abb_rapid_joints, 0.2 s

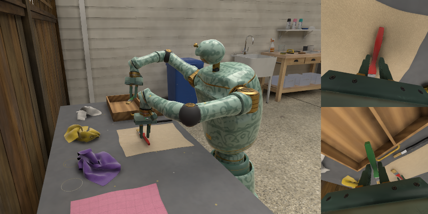R joints -17 119 35 104 146 -77 -15, 538 -330 143, 17 30 -94, -88 47 -1, 19. L joints 105 14 -88 88 119 -110 19, 558 19 28, 7 0 -100, 100 0 7, 24. Torso joints 167. Base. Camera 821 1055 563, -30 -89 -33, -95 32 0
T_ROB_R: MoveAbsJ [-16.5,118.6,35.0,103.9,145.8,-77.2,-15.0], vmax, fine, tool0;
T_ROB_R: g_MoveTo 19.5;
T_ROB_L: MoveAbsJ [104.7,14.0,-87.6,88.2,118.9,-109.9,19.4], vmax, fine, tool0;
T_ROB_L: g_MoveTo 24.4;
Set_torso [166.5];
Set_base [0.0,0.0,0.0];

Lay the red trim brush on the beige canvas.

T_ROB_R: g_MoveTo 13.7;
T_ROB_L: MoveAbsJ [104.2,13.4,-87.6,87.8,118.4,-109.8,18.9], vmax, fine, tool0;
T_ROB_L: g_MoveTo 18.8;
Set_base [0.0,-0.1,0.0];
